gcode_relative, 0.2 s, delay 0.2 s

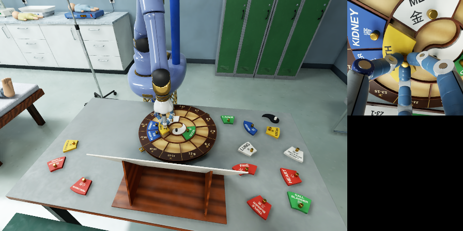R 390 169 65, 0 0 -100, 29 96 0, 7, tips 0 -11 146, 10 6 147, -10 5 147. Base. Camera 1004 338 659, -74 -15 -65, -17 98 -3

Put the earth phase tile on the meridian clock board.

G91 G1 X-0.5 Y0.5 Z-0.6 A0.0 B0.0 C0.0 S0.0
